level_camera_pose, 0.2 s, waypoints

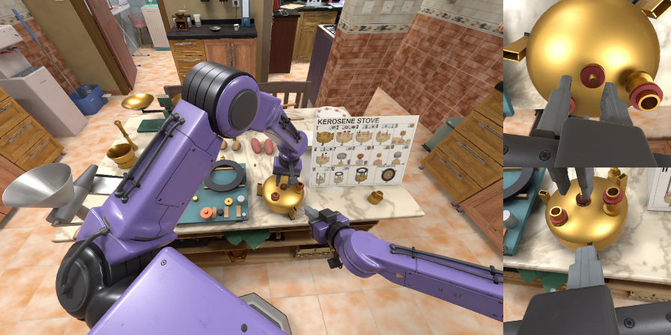R 185 538 279, -27 57 78, 95 0 33, 0. L 125 581 426, 0 100 0, 99 0 -15, 34. Base. Head 31 49. Camera 701, 0 75 66, 100 0 0
R546635320473557578595500533000 L531645356500600500599500485034 B500500500 E500500

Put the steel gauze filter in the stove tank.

L521643349500600500592500461031 E499500
